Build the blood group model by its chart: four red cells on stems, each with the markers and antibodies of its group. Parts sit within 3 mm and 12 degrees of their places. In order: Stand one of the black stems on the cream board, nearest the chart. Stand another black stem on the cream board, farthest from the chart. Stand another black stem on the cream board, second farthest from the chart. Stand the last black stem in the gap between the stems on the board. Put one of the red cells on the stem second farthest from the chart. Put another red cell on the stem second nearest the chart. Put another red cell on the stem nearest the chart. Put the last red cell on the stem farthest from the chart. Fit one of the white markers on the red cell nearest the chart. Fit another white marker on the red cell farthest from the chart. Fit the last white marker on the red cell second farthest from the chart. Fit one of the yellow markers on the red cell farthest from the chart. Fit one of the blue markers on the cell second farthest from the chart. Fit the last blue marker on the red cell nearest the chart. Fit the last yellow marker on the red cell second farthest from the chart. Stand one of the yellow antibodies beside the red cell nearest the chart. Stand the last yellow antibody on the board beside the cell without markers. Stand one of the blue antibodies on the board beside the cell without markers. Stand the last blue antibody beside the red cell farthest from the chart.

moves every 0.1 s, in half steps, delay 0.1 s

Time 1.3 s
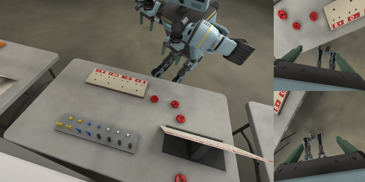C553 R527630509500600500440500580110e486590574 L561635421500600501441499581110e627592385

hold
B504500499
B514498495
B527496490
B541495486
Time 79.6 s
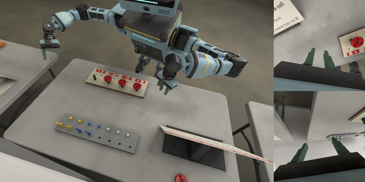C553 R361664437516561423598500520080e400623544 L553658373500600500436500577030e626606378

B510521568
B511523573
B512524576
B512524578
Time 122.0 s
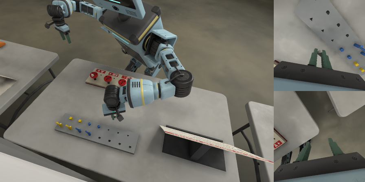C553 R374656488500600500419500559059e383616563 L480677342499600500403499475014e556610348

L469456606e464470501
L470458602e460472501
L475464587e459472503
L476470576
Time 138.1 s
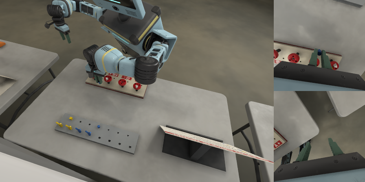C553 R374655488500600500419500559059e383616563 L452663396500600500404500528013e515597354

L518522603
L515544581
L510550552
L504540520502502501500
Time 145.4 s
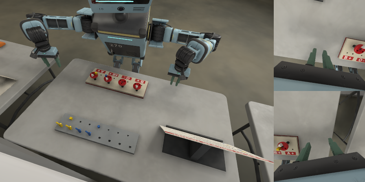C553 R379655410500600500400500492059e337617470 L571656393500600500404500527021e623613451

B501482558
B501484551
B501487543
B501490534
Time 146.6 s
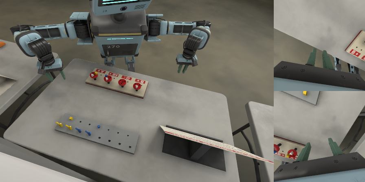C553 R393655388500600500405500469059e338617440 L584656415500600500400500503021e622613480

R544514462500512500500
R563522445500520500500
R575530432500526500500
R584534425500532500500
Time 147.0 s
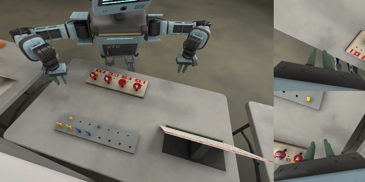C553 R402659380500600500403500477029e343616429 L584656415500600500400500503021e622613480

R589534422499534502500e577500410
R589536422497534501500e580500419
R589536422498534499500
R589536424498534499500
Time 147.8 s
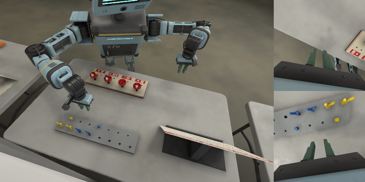C553 R441674347500600501404499527029e381620396 L584656415500600500400500503021e622613480

R578540431499528502500
R566538442498522499500
R542534463
R519526481498504499500
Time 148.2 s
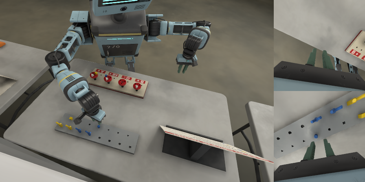C553 R459684332499600502412498547029e409626389 L584656415500600500400500503021e622613480

R505514491
hold
hold
hold
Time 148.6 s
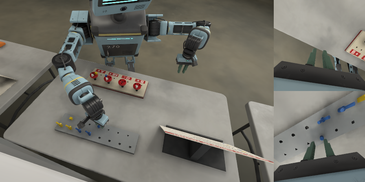C553 R460687330499600501412499548029e411627389 L584656415500600500400500503021e622613480

R490508499498502499500
R484518499497502497500
R484526499497502497500
R490528499
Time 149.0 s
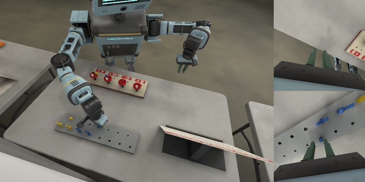C553 R459688330500600500413500549029e408628389 L584656415500600500400500503021e622613480

R496520501
R498510499500500500471
hold
hold
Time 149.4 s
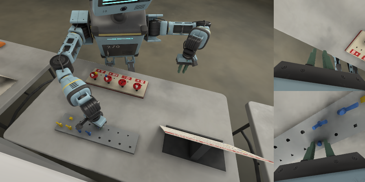C553 R457693330501600499413501549017e407630390 L584656415500600500400500503021e622613480

hold
R502498501
R502482501
R503464503
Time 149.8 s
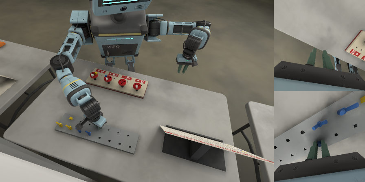C553 R457691330501600499413501549013e407629390 L584656415500600500400500503021e622613480

R515454520
R528454541
R546452564
R560450579500502500500e494468500
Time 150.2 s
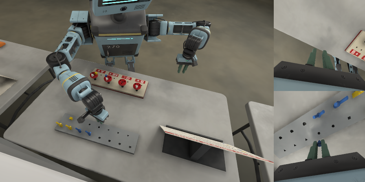C553 R463681339501600499413502549013e403624390 L584656415500600500400500503021e622613480

R565448589
R568450592502500501500
R569454595
R571454596502502501500
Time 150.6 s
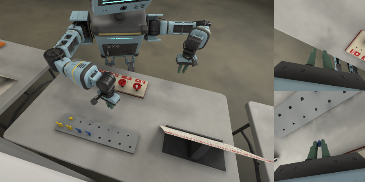C553 R476672356501600499413501550013e404619390 L584656415500600500400500503021e622612480

R568456592
R568456592
R571462596
R573474598
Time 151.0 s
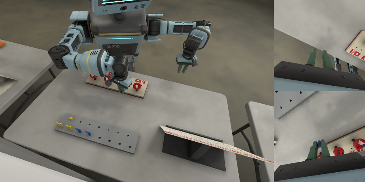C553 R491662377500600499414501551013e412614389 L584656415500600500400500503021e622612480

R573492598
R569512595
R559538581e561508508
R545554561502502501500e546518507
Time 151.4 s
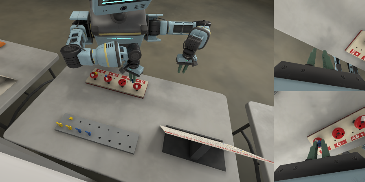C553 R506662398500600499414500551013e426612390 L584656415500600500400500503021e622612480

R527548534
R509534511
R499520502
R500506500
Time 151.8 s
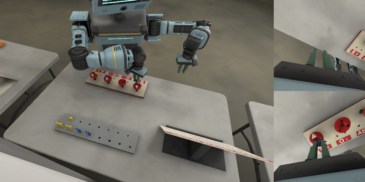C553 R510672405500600500414499551013e433617391 L584656415500600500400500503021e622613480

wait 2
R500500500
R497504501498498499500
R494506504
R494508504501498498500
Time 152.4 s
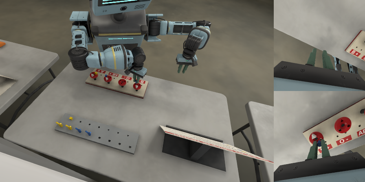C553 R510672405500600500414500551013e433617391 L584656415500600500400500503021e622613480

R496510505
R497510503
R498510499
R500512500
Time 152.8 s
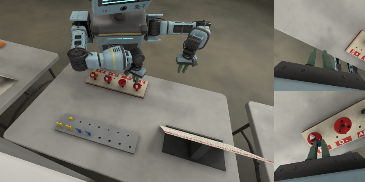C553 R509674406501600500413501550013e432618391 L584656415500600500400500503021e622613480

R500512500
R500512500
R500512500
R500512500
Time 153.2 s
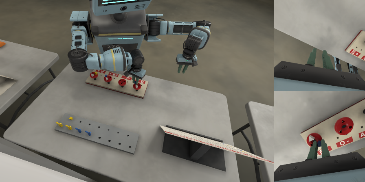C553 R509677406501600500413500550013e432620391 L584656415500600500400500503021e622613480

R500510500
hold
hold
R500504500500500500510
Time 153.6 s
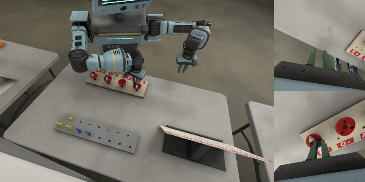C553 R509678406501600500413501550013e432620391 L584656415500600500400500503021e622613480

R500504500500500500508
hold
hold
R500496500
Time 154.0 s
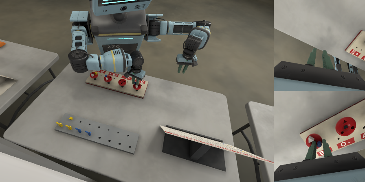C553 R509679406501600500414501550021e432621391 L584656415500600500400500503021e622613480

R500480500
R495466496500500500507
R473464485500498500500
R449470470
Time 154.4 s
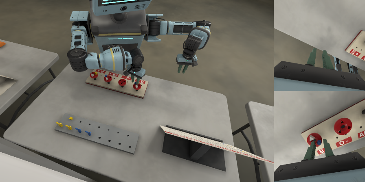C553 R508674405501600500413501550028e432619391 L584656415500600500400500503021e622613480

R421476452500494500500
R400480439500492500500
R391484434500492500500
R391488436499490502500
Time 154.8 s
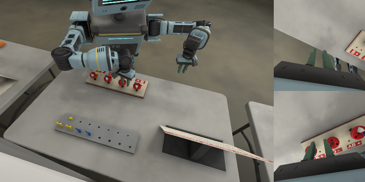C553 R490669394501600500411501546028e414616389 L584656415500600500400500503021e622613480

R389490433499490502500
R391496434500492500500e402498522
R395506435500492500500e413498526
R400514435499492502500
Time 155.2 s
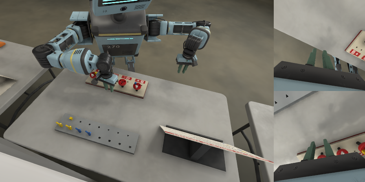C553 R466667379501600500408502540028e391616392 L584656415500600500400500503021e622613480

R402524433499492502500
R401534431501492503500
R401534429500492500500
R399536430500490500500
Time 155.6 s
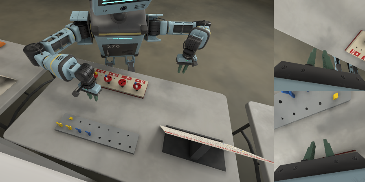C553 R445673364501600500406501534028e376619398 L584656415500600500400500503021e622612480

R399538430500490500500
R401540431500492500500
R408540435497494501500
R425538445497494501500
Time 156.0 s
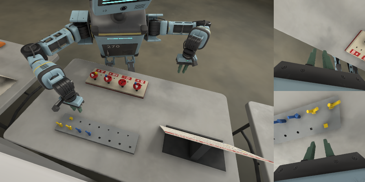C553 R423681348501600500404501528028e368623403 L584656415500600500400500503021e622612480

R453534465
R479526482e500502500
R494514494
hold
